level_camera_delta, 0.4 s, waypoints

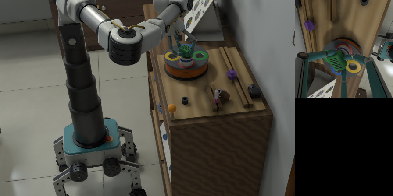R 97 1031 1515, 24 95 22, -94 17 29, 36, tips 0 -34 199, 1 1 198, -33 19 199. Base. Camera 1174, -3 64 77, 100 5 0

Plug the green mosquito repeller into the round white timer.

R500510500501500499485t499522495i494496498m525474490 B500500500
